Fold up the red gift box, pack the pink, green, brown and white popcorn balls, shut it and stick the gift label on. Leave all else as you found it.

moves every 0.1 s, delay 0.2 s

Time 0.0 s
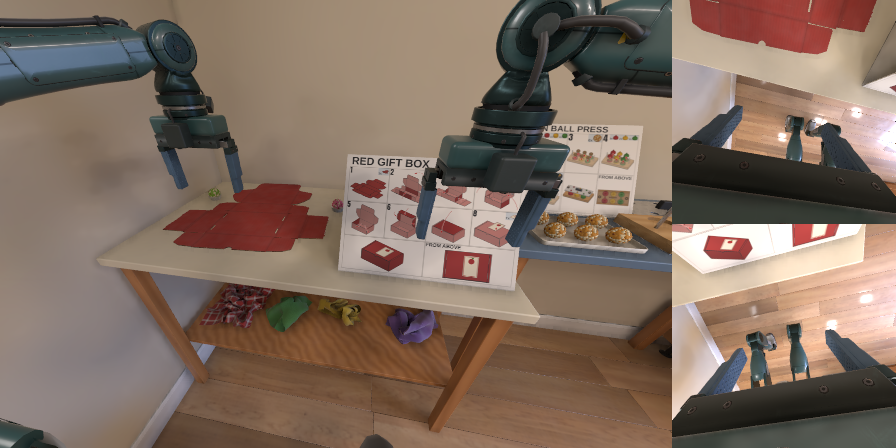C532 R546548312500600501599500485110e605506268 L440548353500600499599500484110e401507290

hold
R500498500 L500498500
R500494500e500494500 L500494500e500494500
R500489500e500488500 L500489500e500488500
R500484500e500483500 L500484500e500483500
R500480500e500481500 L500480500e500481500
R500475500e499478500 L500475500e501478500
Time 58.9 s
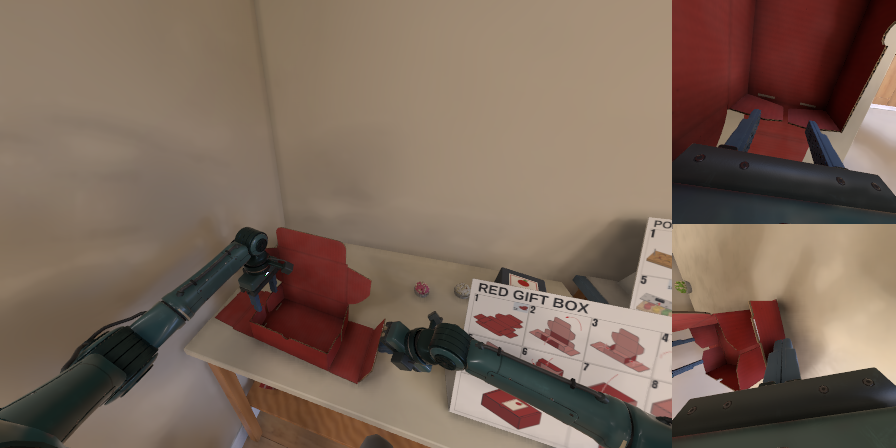C532 R529646332456577545574560469000e610592259 L451641362501600501461501408063e415595296

R496507503
R496508502
R496508502
R496508502
R497507501
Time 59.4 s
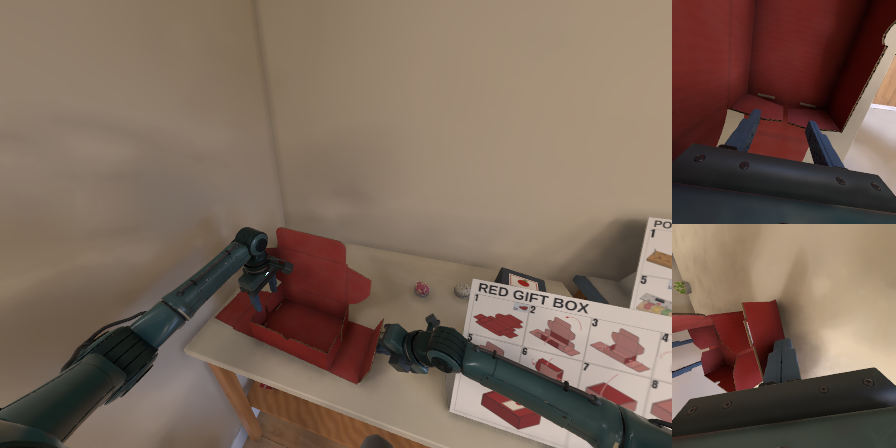C532 R528649333455577546573561469000e608594259 L451641362501600501461501408063e415595296

hold
R497503501
hold
R497502501499499500540
R500497499500501499540
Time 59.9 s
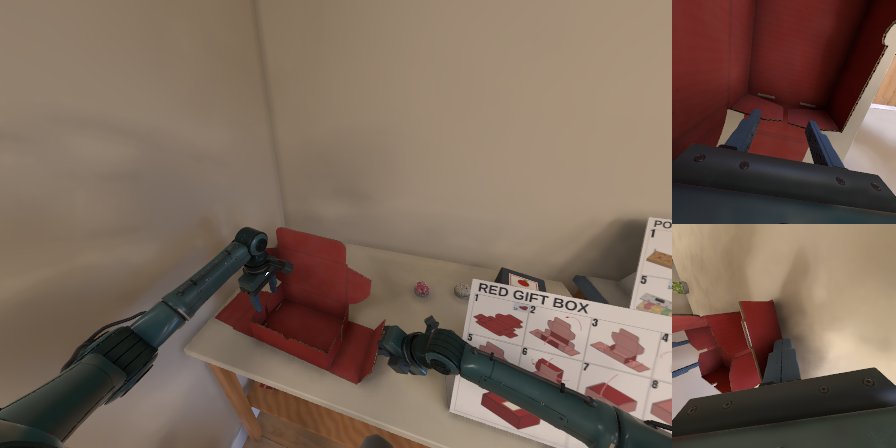C532 R528651333455577546573561469000e608595259 L451641362501600501461501408063e415595296

R504490496502503496540
R500485497504504495540
R492482502504504497534
R484481506504504498500
R479481508505504498500
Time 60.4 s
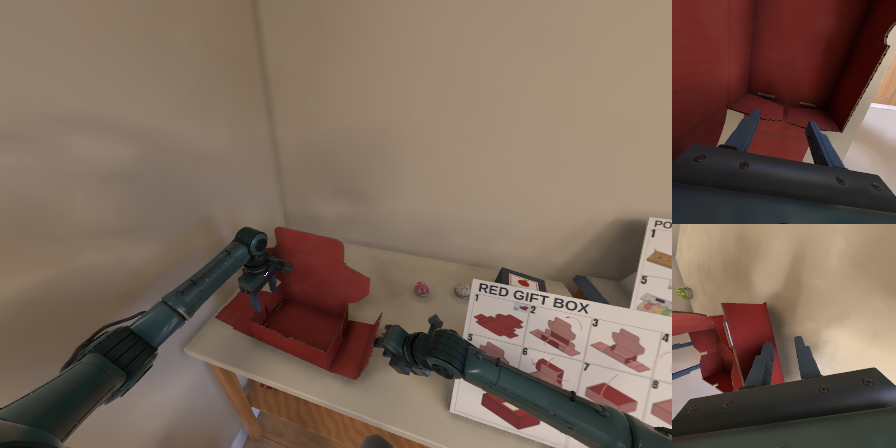C532 R529645332462577551575558469034e609595258 L450641362500600501460501408064e415594296

R473485511506504498500e479508515
R469492513506504498500
R464498515505504497500
R461504516505504497500
R465506514502503496500
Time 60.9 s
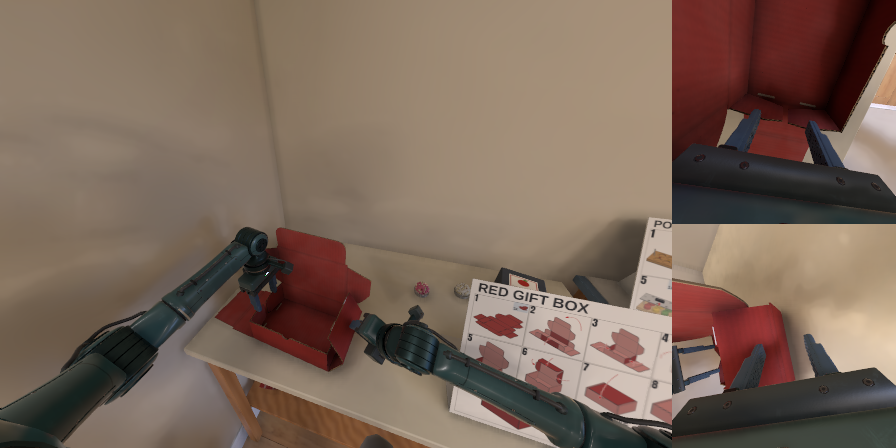C532 R516637337469572562574559469055e599599264 L451641362501600501461501408063e415595296

R474505510498501494500
R481506508496499491500e474495520
R484508507494499487500e472491522
R489510505492500482500e467489523
R493511503490500477500e462487524
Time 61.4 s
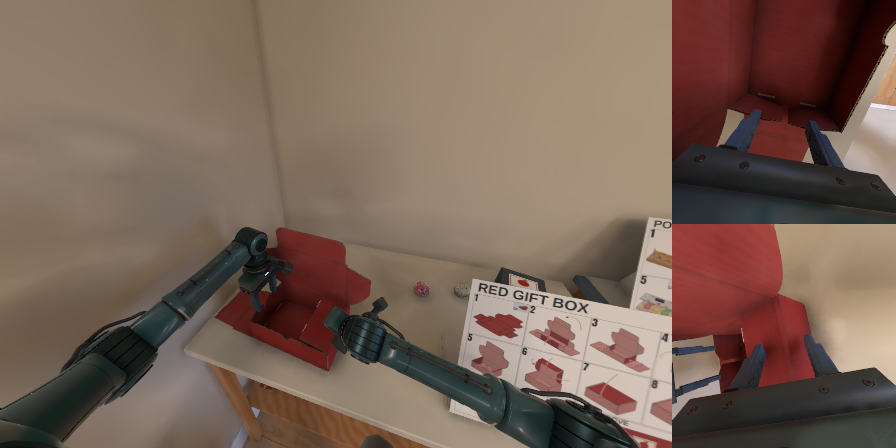C532 R502638343479575563580551467055e581603273 L451641362501600501461501408063e415595296

R496511502489499474500e459485522
R498512502488500473500e456484518
R501514501489500473500e456485513
R505516499489500474500
R505512500492500482500
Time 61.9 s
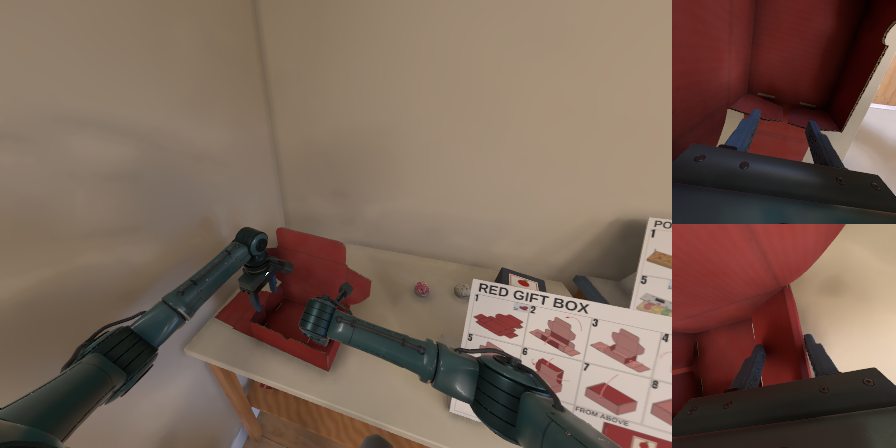C532 R499643344515586548592505461055e561596284 L451641362501600501461501408063e416594296

R502506501496500492500
R501502501
hold
hold
R506507499502500506460
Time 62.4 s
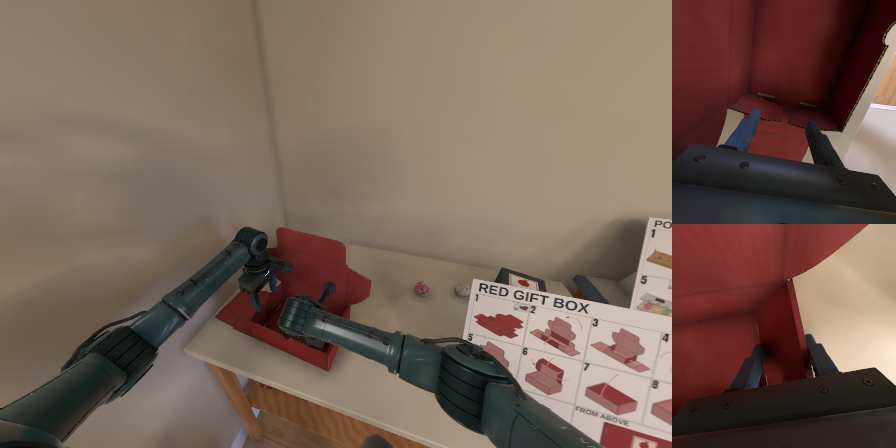C532 R501647343534585540591482462055e548592286 L451641362501600501461501408063e416594296

R511512497504501511490
R512513496504501511460
R508510498504500508460
R504507499502500505460
R501504501500500502464
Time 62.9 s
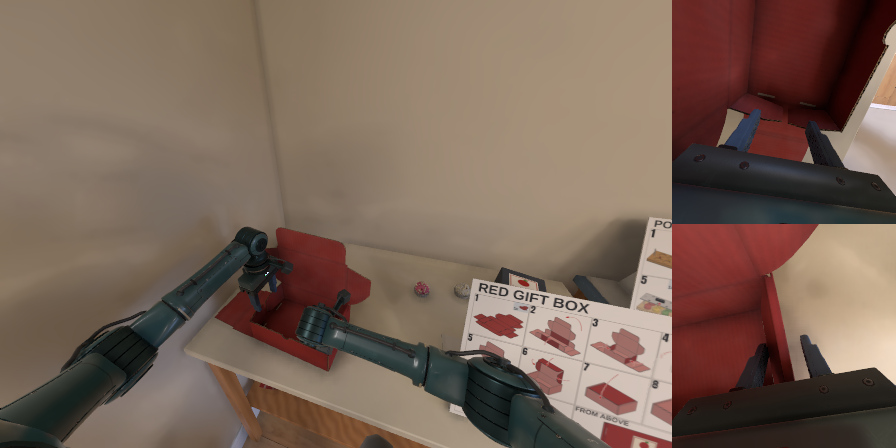C532 R504650341522586545592497461041e558596284 L451641362501600501461501408063e415594296

hold
hold
hold
hold
hold
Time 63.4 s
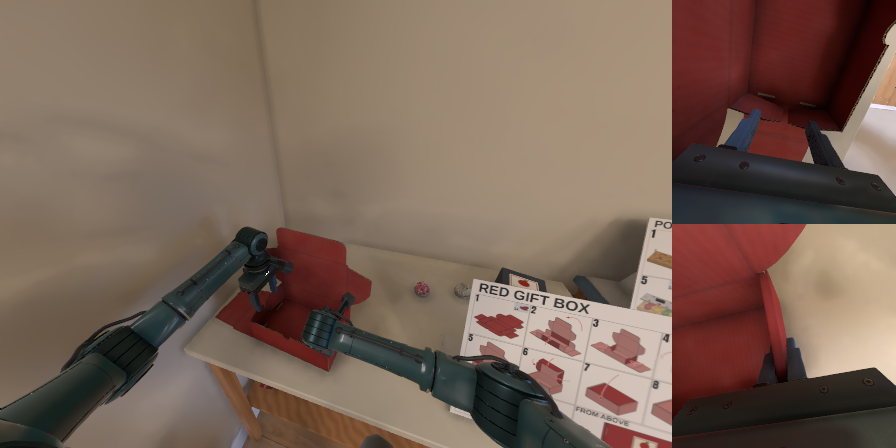C532 R504651341519586546592500461009e561597283 L451641362501600501461501408064e416594296

R504509500499500499497
R504515500
R504520500
R504525500499500499505
R504522500
R504520500500500499500
hold
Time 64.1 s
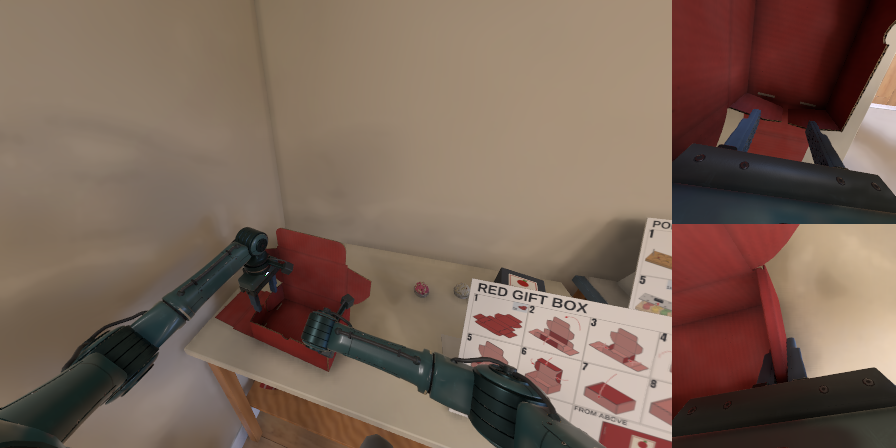C532 R504653342519587546592500461010e560598283 L451641363500600501461501408064e416595297

hold
L500502498505498497460
R504517501 L500489500512495494460
R503510502e500500500 L501484506512488493460
R504504502e501497502 L501487510506482493460
R511502499502501498500 L502493512501479494460
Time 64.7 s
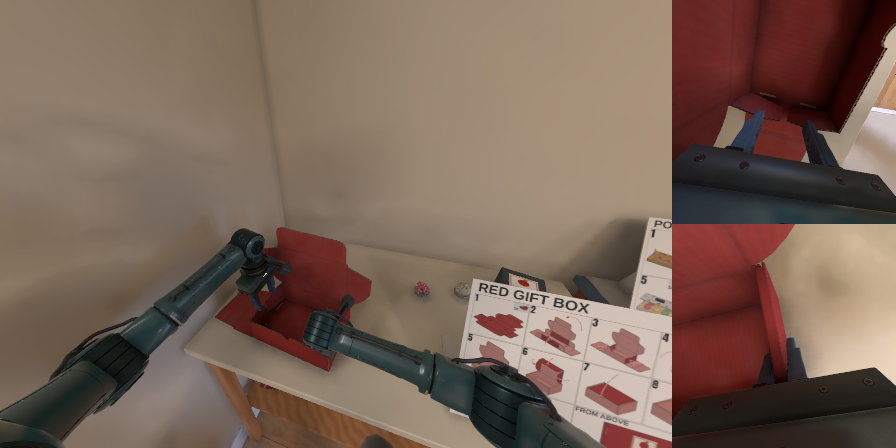C532 R504653341519587545592500461010e560598282 L451638361504599509464510407050e412596292

R520502495502503498500 L502496511499478494500
R526503491501503499500 L503497510499477494500
R530503489501503499500 L502498511499477495500
R533503488501504499500 L502500511499478495500
R535503487501505498500 L502501511499478495500
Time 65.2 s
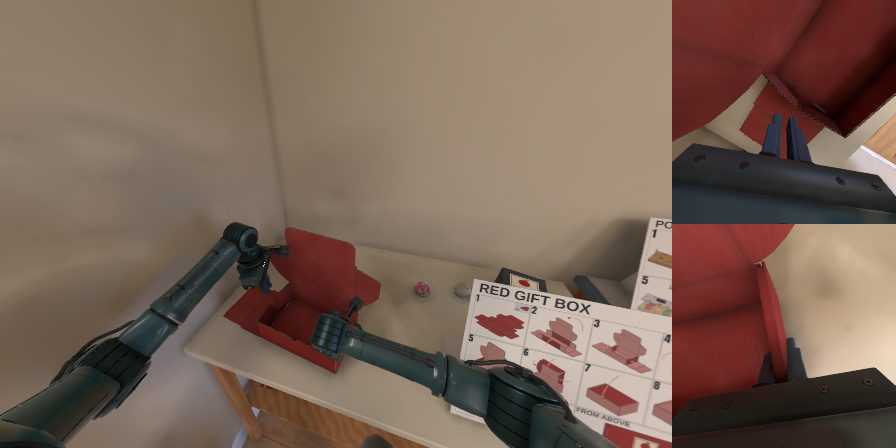C532 R511653338520587544591500458010e567599280 L452634366510598516503515401005e415597292

R536503486501505498500e530501489 L502503511499478495500
R536503486501504498500e531499489 L502506511499478495500
R535503487501504498500e529499488 L502511510498478495500
R532503488501504498500 L502513511498478495500
R528503490501503498500 L502514511499478495500
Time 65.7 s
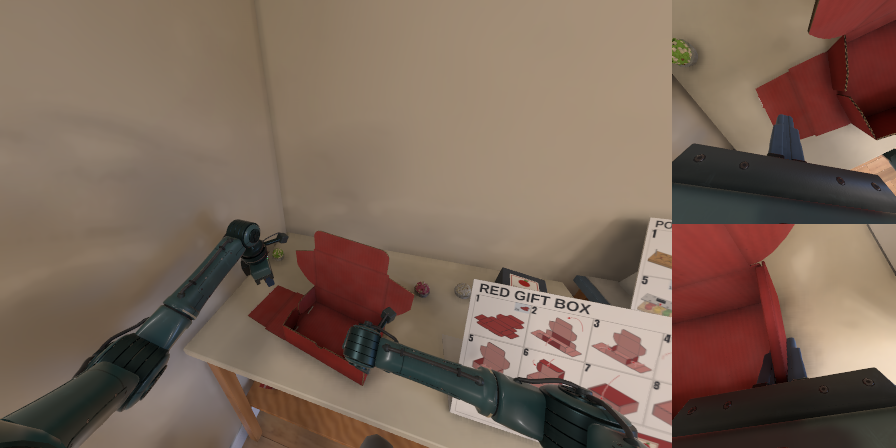C532 R528653331524587543587500451009e583600274 L453635372512598518545510411000e421598294

R523504492501502498500 L502514511499478495500
R514509496 L502514511499478495500
R506514499501501498500 L502513511499479496500
R504515499 L501509507499487497500
L501504503500496499500
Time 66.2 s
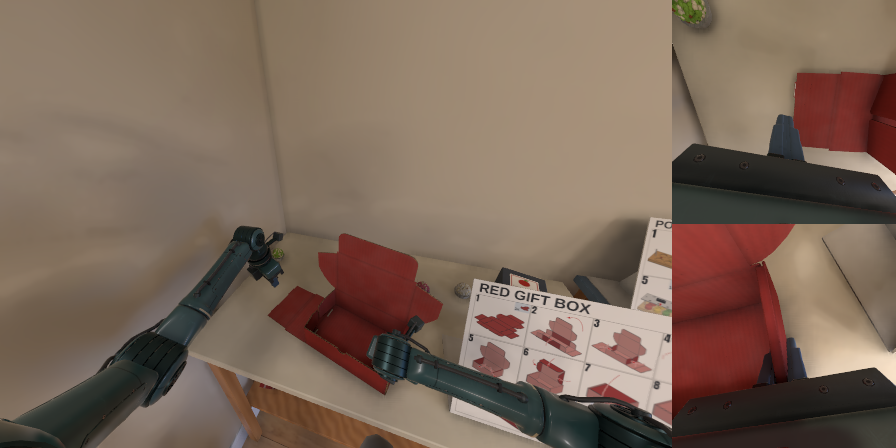C532 R540653326525588541585500447010e593599269 L454642378514597520578502437000e427599296

hold
hold
hold
hold
L500502501
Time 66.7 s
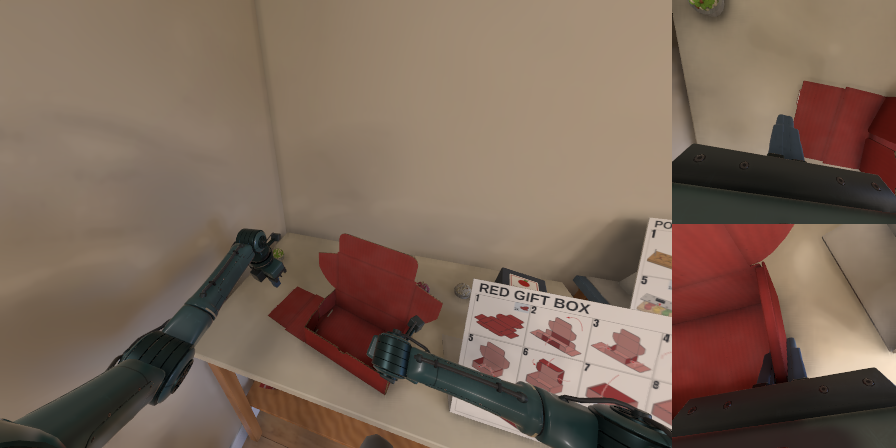C532 R540653326525588541584501446009e593599269 L455644380514597521585500447000e429599297

L500502502
hold
hold
hold
L501515502
L502529503
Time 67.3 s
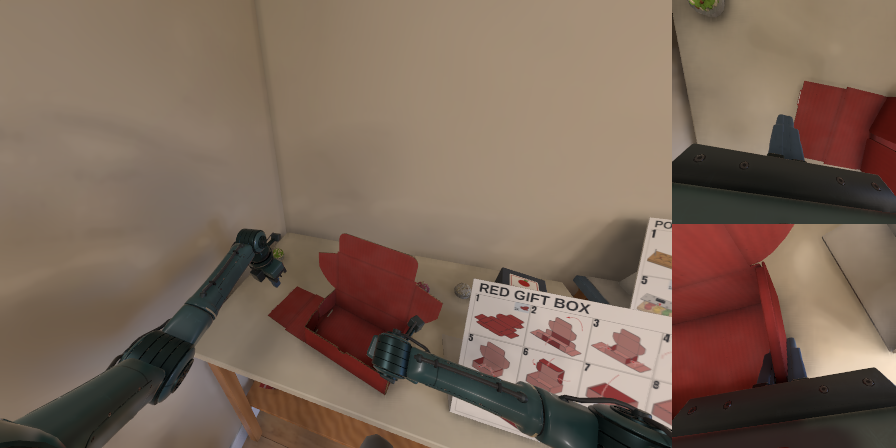C532 R540653326525588541584501446009e593599269 L455644380514597521584500446000e429599297

L503535503
L504530502
L508519498
L512508494
hold
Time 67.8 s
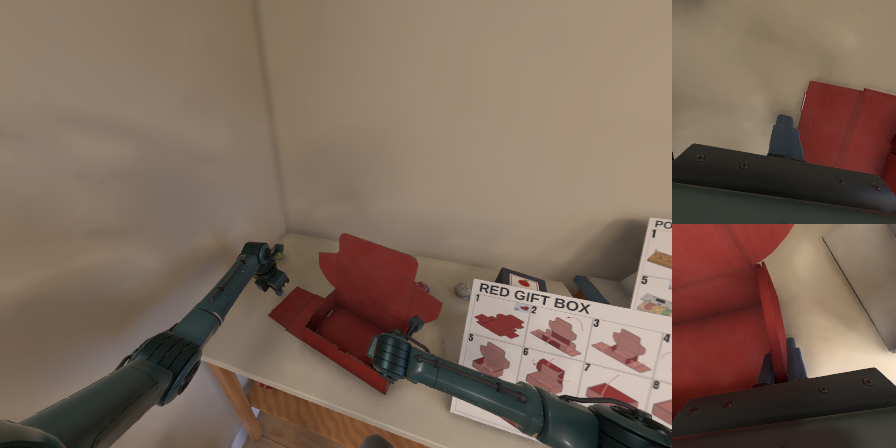C532 R540653326525588541584501446009e593599269 L456657381514597521584500446000e433600297

L508505497
hold
hold
L506505498
L507504497
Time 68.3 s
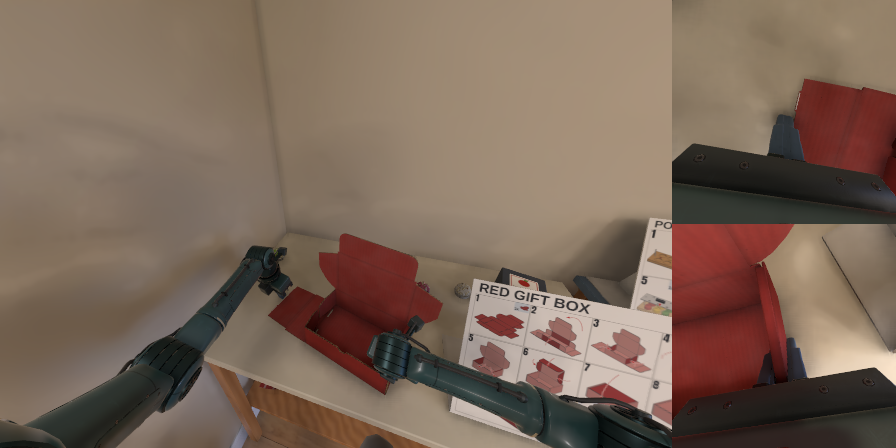C532 R541653327525588541584501446009e593599269 L458658380512597522585501447000e433601296

hold
L505504498
hold
hold
L504498499498500498500
L505490498498500497500
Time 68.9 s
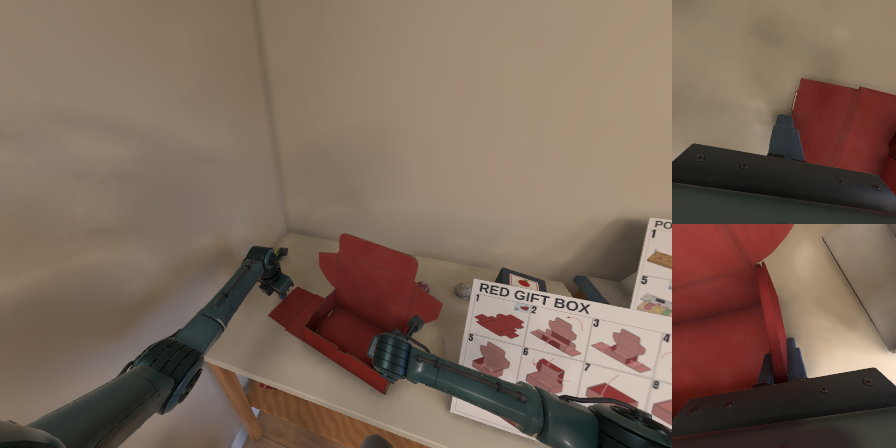C532 R541653326525588541584501446009e593599269 L459658379513597522585501447000e433602295

L508480496496500495500
L512474494495501492500
L520473489493501489500
L522475488492500488500
L509486496
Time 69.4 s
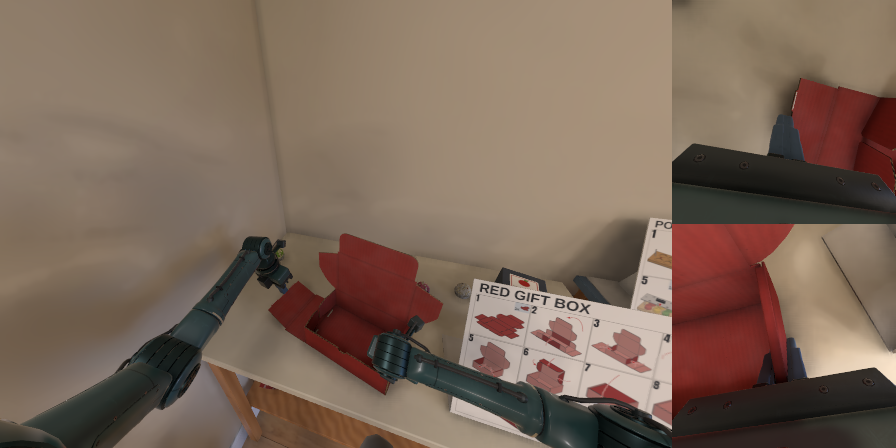C532 R541653326526588541584500446009e593599269 L461648378520596517584492447000e432601296

L491499507
L481517513499500498500
L481531513
L489534507499500499500
L500526501499500499500
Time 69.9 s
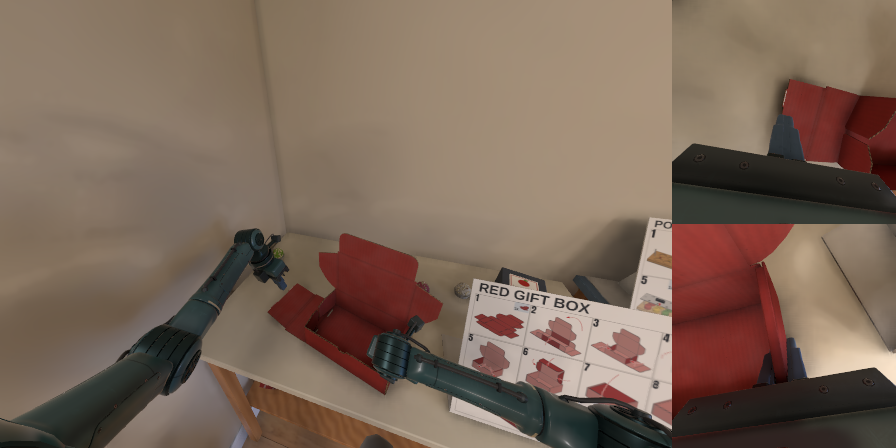C532 R540653326526588541584501446009e593599269 L459648379529595511583480448000e432598299

L507513497498500496500
L510500495496500493500
L511489495494500490500
L513484494492500487500
L518483490490501485500
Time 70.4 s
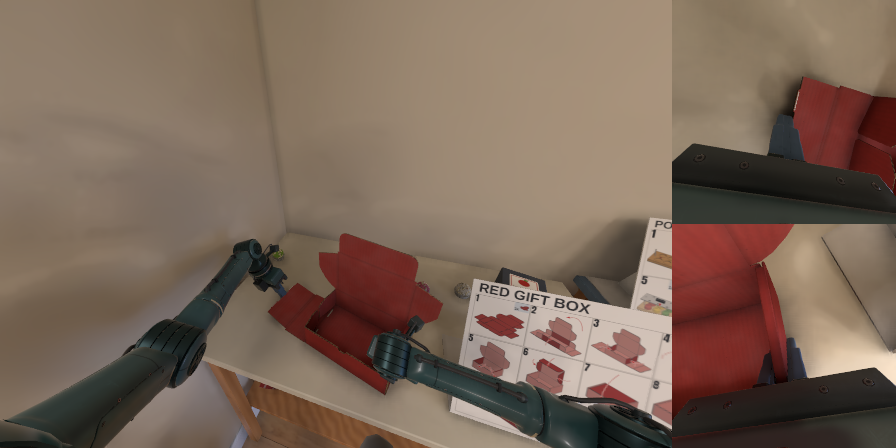C532 R541653326526588541584500446009e593599269 L460655378537593506581472449000e434596301

L523484487490501484500
L526489486490500485500
L525495486491500487500
L517499491494500491500
hold
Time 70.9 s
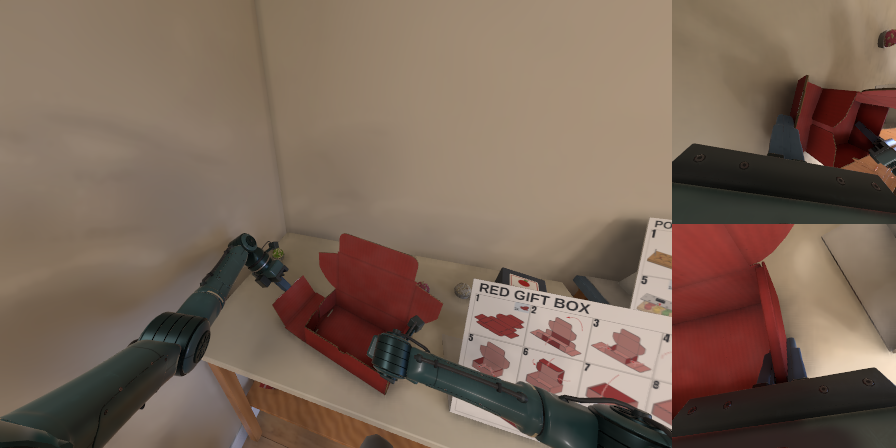C532 R540653326526588541584500446009e593599269 L468647373558581493571446455000e435593303

hold
hold
L502507500499501500500
L503513500499501499500
L503517500500501500500
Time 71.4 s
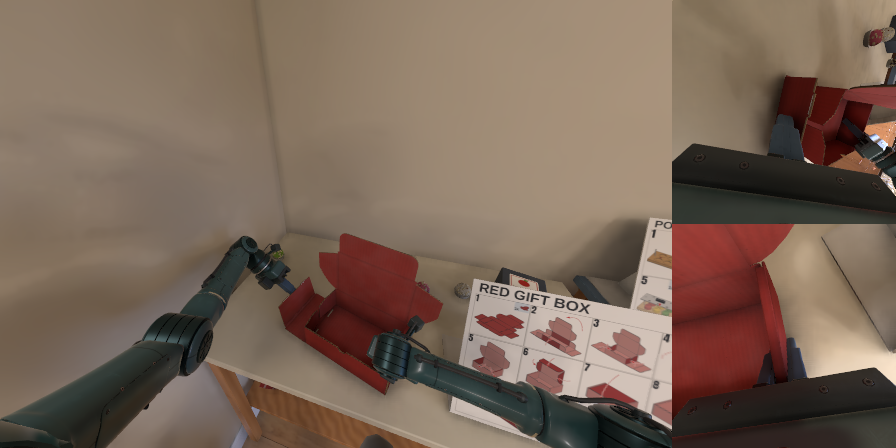C532 R541653326526588541584500446009e593599269 L472646371564576489566438458000e437594303

L503517500
L502512499
L502506499500500501500
hold
hold
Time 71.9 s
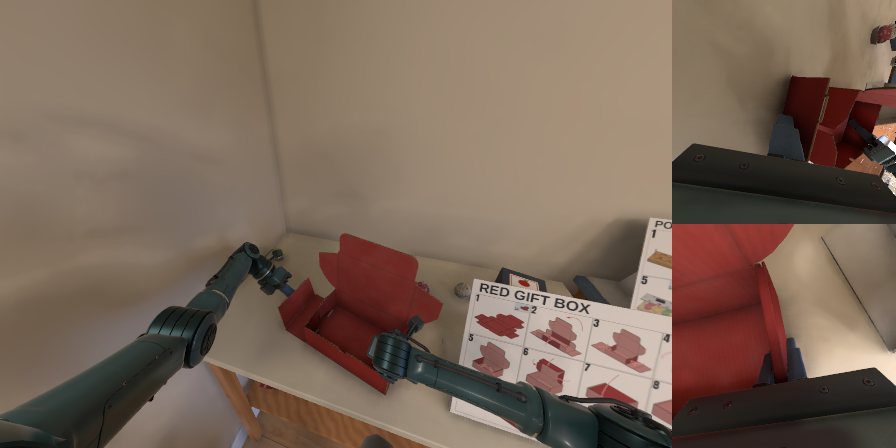C532 R541653326526588541584500446009e593599269 L473652370565575488565437457000e438591305

L497497502503499501540
L494490502506497501540
L499484499506496500540
L507482495504496498540
L514481491504496497536
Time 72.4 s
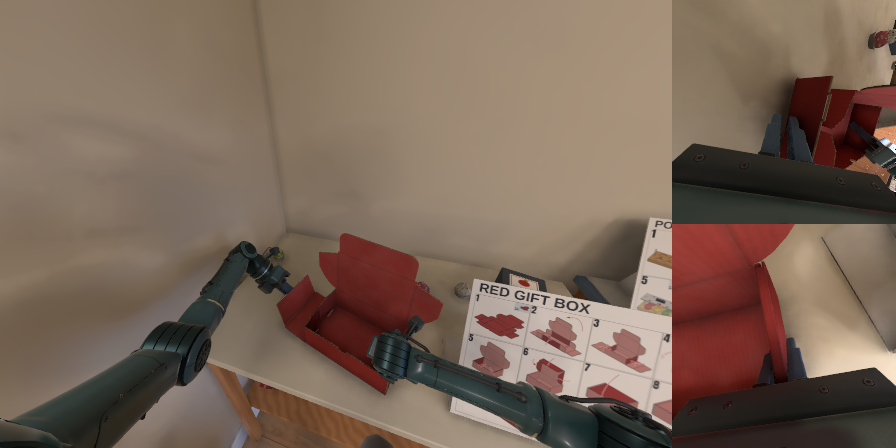C532 R540653326526588541585500447009e593599269 L471649371564577495567441456015e436596301

L520483488505496497500
L525488485505496497500
L530494482505496496500
L534501480505496496500
L535506479505497498500
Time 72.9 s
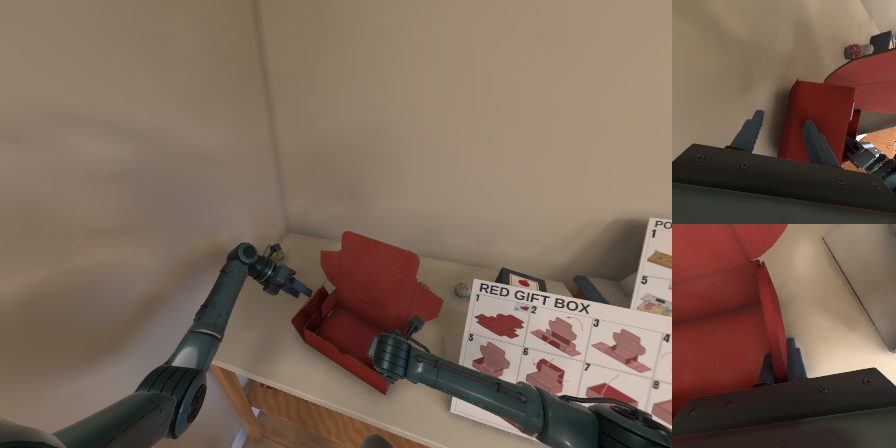C532 R541653326525588541585500447009e593599269 L480639365568573508568441456056e436608289

L530506482505498502500
L523506487504499506500
L517507490505500509500
L513509493508501513500
L508510496511501518500
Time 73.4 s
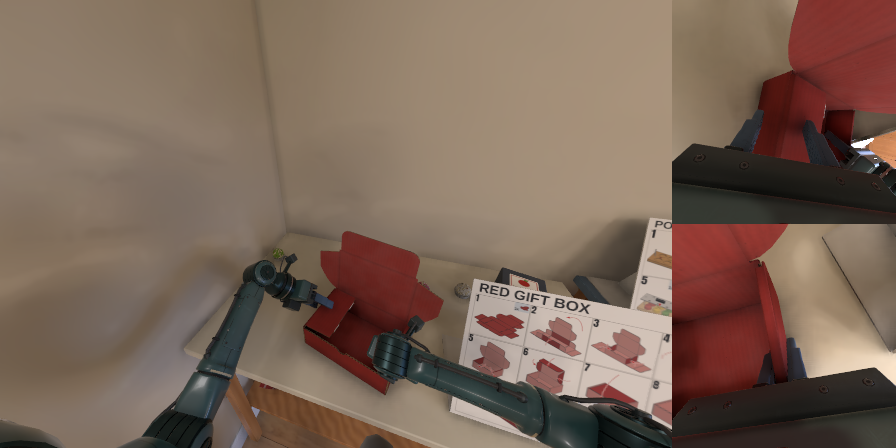C532 R541653326525588541585500447009e593599269 L495640355566573518571446454056e442617276

L505510498513500523500
L503512499514500524500e504503492
L502513500515500524500
L499515502515500524500
L496516504513500522500
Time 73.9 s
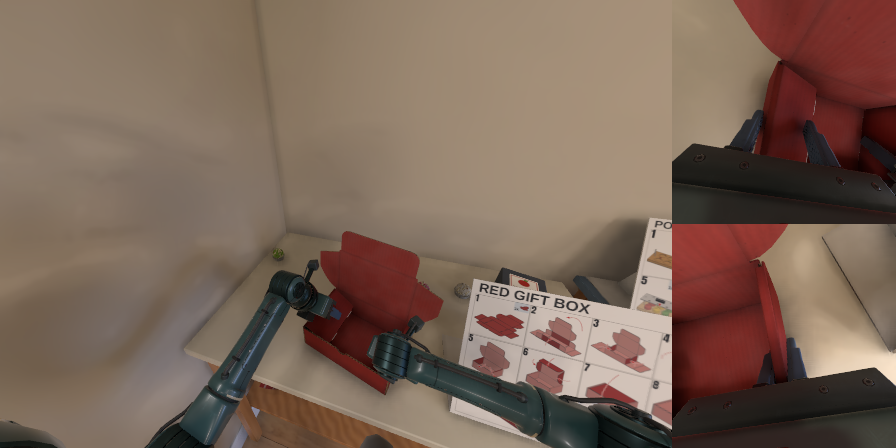C532 R540653326525588541584501447009e593599269 L498644353537586536583487446056e443619272

L496511504508500514500
hold
L500503501500500500497
L501502501500500500496
hold
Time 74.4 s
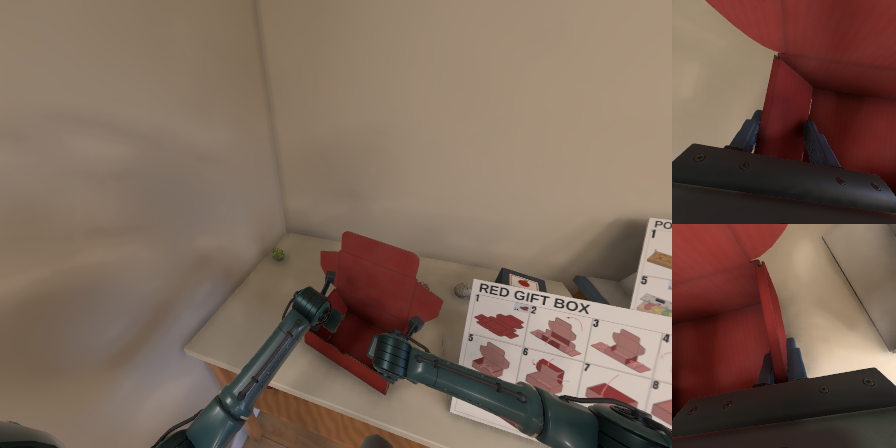C532 R540653326525588541584501447009e593599269 L497649354515585551583517447056e444620270

hold
L495508503496500495490
L490512506493500490490
L489515506492500490460
L491510506495499492460
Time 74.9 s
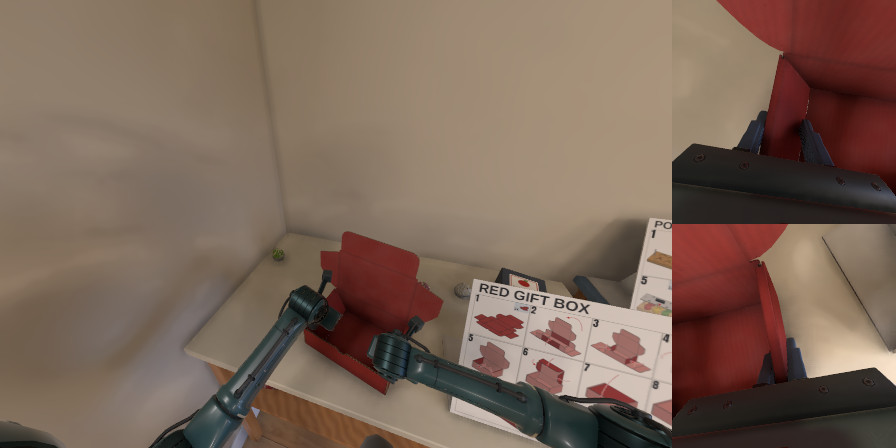C532 R540653327525588541584501446009e593599269 L495650355519586548584512446044e443620270

L492507505497499496464
hold
hold
hold
L493508505
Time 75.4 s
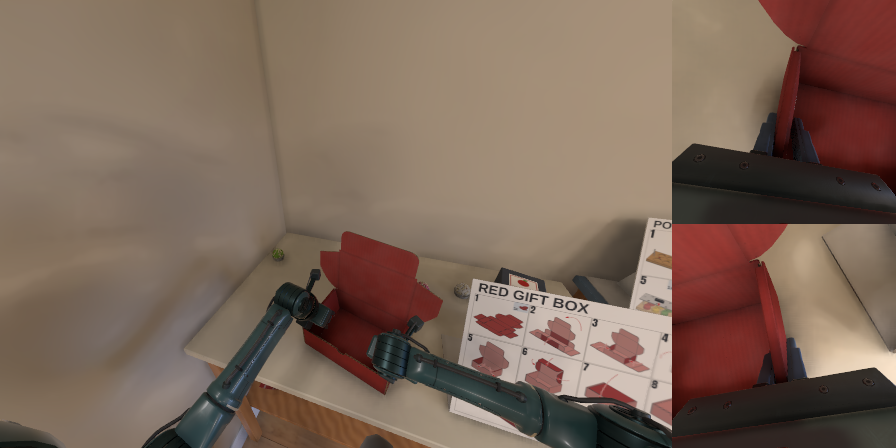C532 R540653327525588541584501446009e593599270 L494652356530586541584497446021e441619270

hold
hold
hold
hold
hold
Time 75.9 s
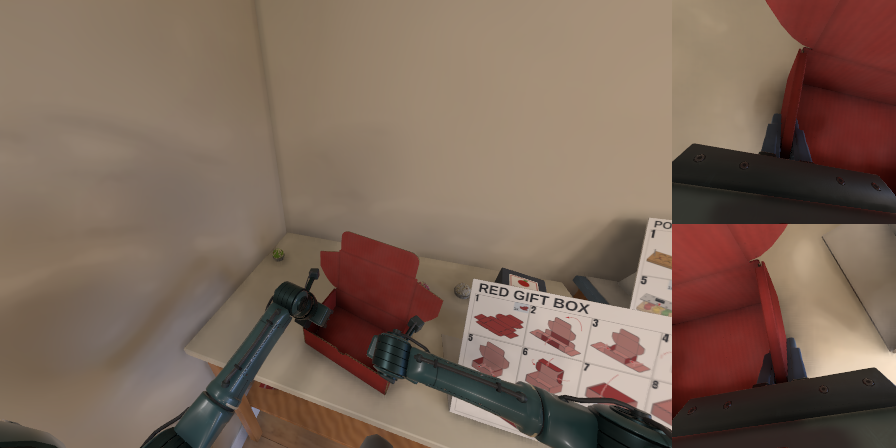C532 R540653327525588541584501446009e593599270 L493652356529586542584498446009e440619270

hold
L497513502500500501505
L497519502
L497524502
L497525502
L497524502
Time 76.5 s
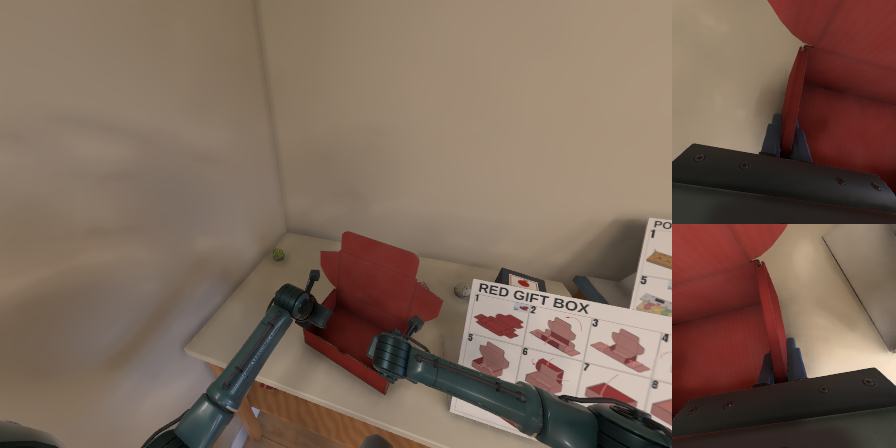C532 R540653327525588541584501446009e593599270 L493653357529585543584499446010e440620270

hold
hold
hold
R503506502 L497513502
R503500505501499498500 L497505502500499501500
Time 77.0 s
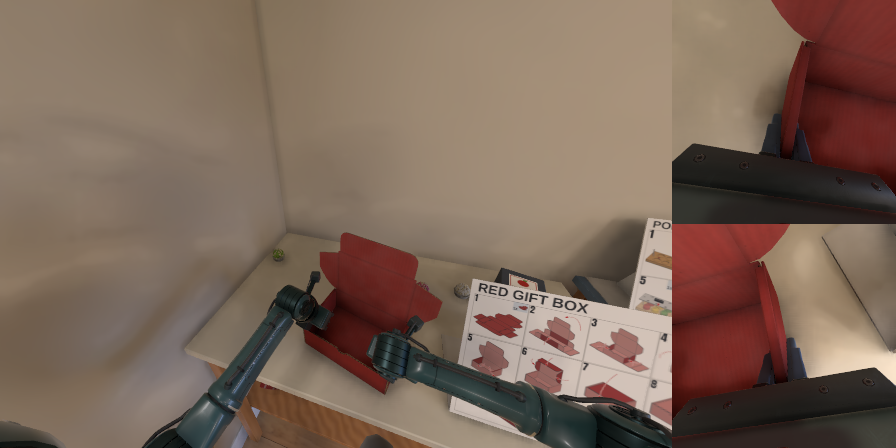C532 R540653327525588541584501446009e592599270 L493654357528586543584499447010e441620271

R505498513502495498500 L496503504500495501500
R507498522502492498500 L494503506501491500500
R507499529502489498500e505487509 L494503507501489500500
R508501534501487499500e505485510 L493503507501486500500
R508500538501485499500 L494503508501484500500
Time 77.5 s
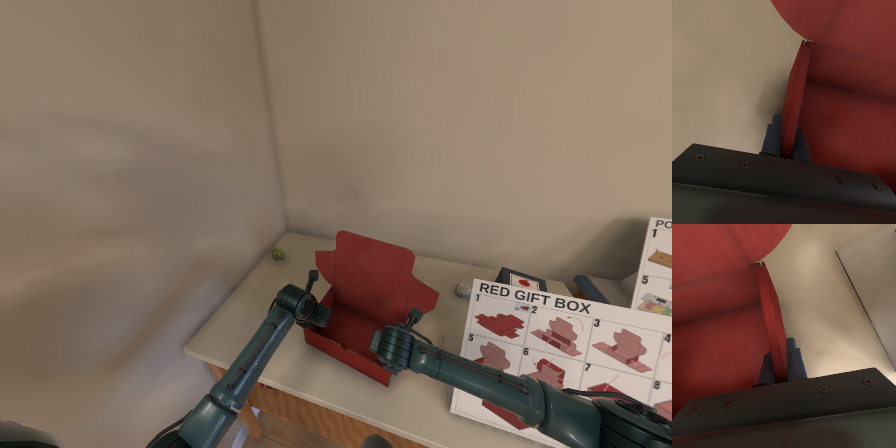C532 R542653332522587544589500455010e594598270 L491654357524586544589499455010e442620269

R507500540501484499500 L494503507500484500500
R506500541501483499500 L495503507501483500500
R505500541502483499500 L496503506501483501500
R504501540502485499500 L497503506501484501500
R503501537501486499500 L498503506501485500500
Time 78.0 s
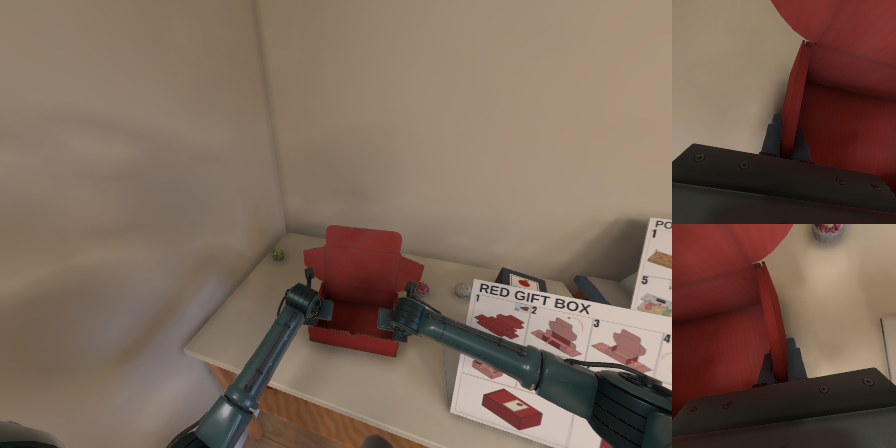C532 R545653352508587548599500484010e595591275 L489654361509587549599499483009e449620269

R502501532501488499500e490490513 L499503505500487500500
R502501526502490499500 L500503504501490500500
R502501516 L500503502501494500500
R502501507 L499503501
R501501504502500500500
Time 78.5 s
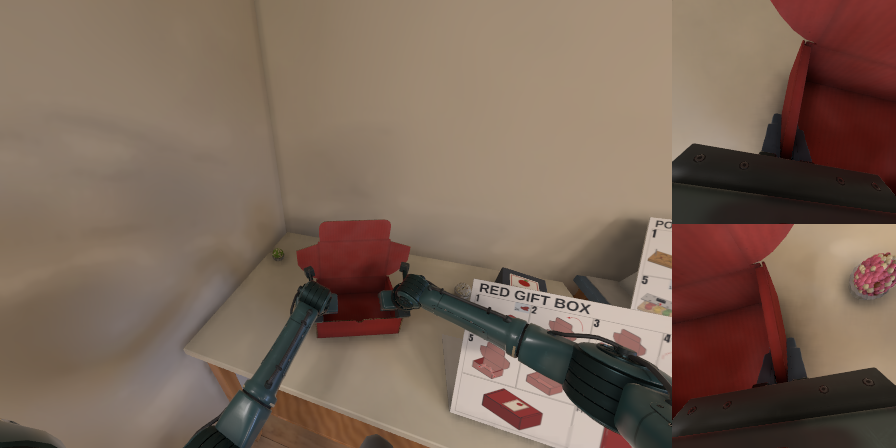C532 R545652368497587549600500507009e590586282 L489654363497587550600499507009e456618270

hold
hold
R500501500500500500500 L500501500500500500500
hold
L500500501
R500500501 L500500501
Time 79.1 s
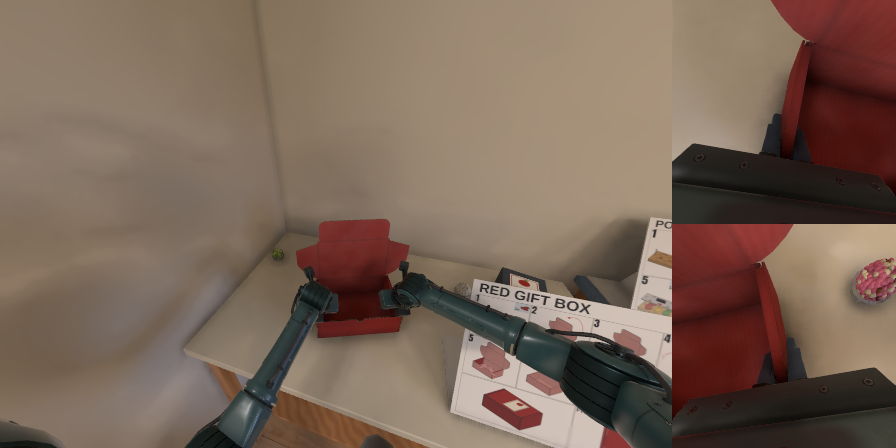C532 R545652368496587549600500508009e590585282 L489654362497587549600499508009e457618270

R500500501500500500531 L500500501500500500531
R500500501501500500500 L499501501
R501500502502500499500 L499502501501500501500
hold
R501502501
hold
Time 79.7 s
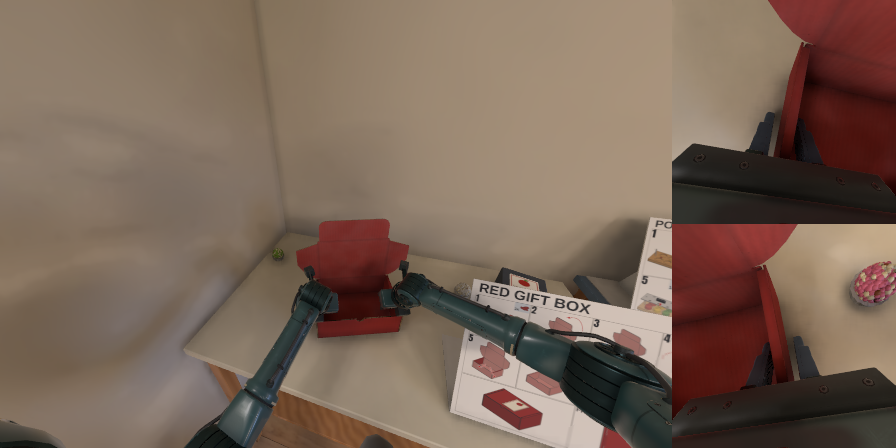C532 R545652369496587550600500508028e590585282 L489654363497587550600499508028e457618270

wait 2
R500500500 L499501499
R500482497 L499483495
R500459493 L500460491
R500444489 L501444488
R501444486e521477499 L499442488501500500500
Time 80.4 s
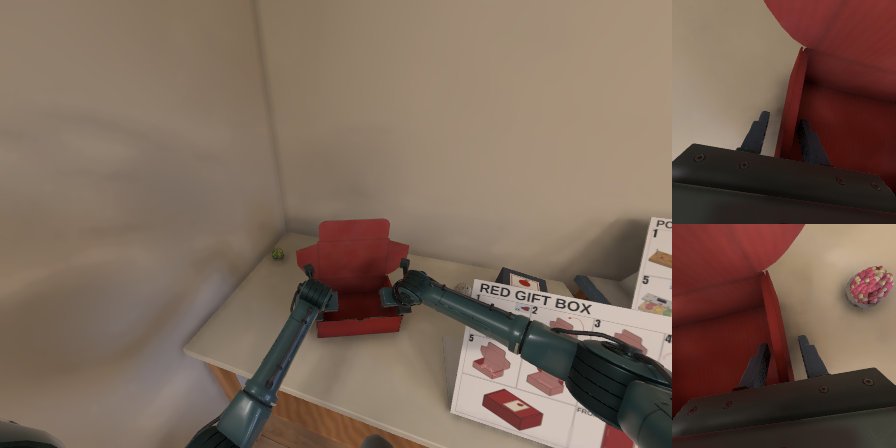C532 R546647367497587550600499507040e591584282 L488649361496587550600500508040e457618269

R502456474496503501500e521480496 L487446493505502500500
R503471459492505501500e520487492 L473452500510503500500
R504482447489507500500e520492488 L461456504513504500500
R505488442488508500500e519494487 L457458507515505500500
R505491439487508500500 L455460508516505500500
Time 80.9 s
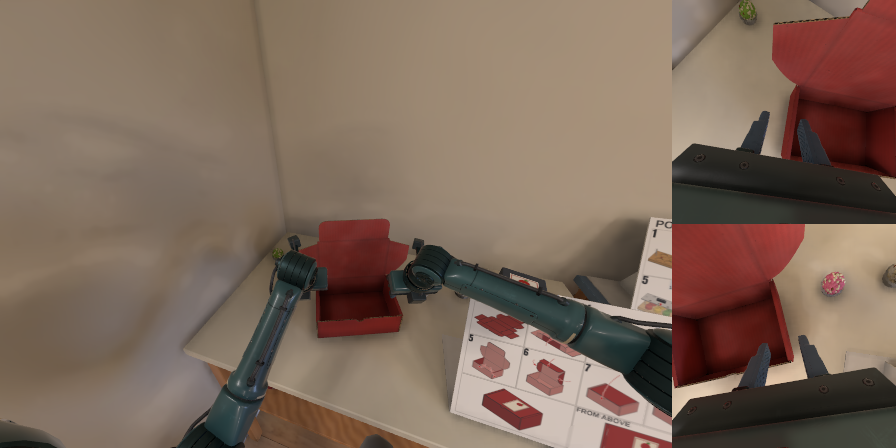C532 R547624352498590544600500503040e603575279 L480620358498581559600499504040e455618271

R505492438487508500500 L455460508516505499500
R505492438487508501500 L456459508515505499500
R504492440487508501500 L456460507515505500500
R503494459491506500500 L456460507516505500500
R501498483 L455459507516505500500
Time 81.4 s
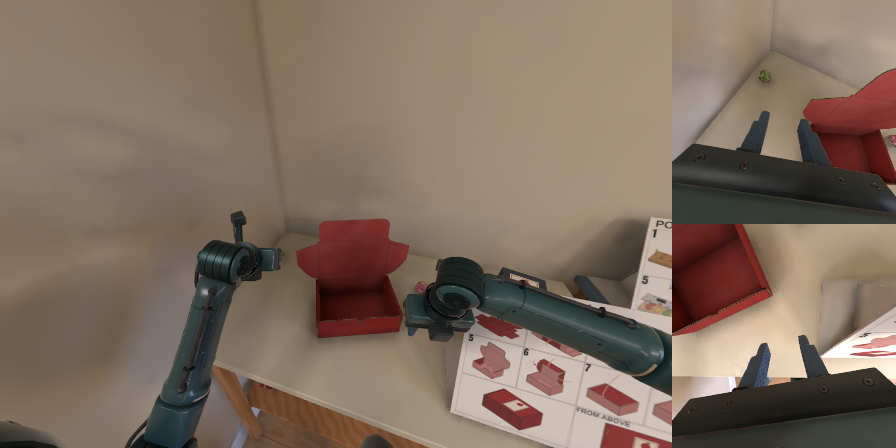C532 R549619320502597523599501488040e612573272 L456598363506561579600497494040e437619271

L455459507516505500500
L457460506516505500500
R500500500499500500500 L471473504511503499500
R500500500 L488489502
hold
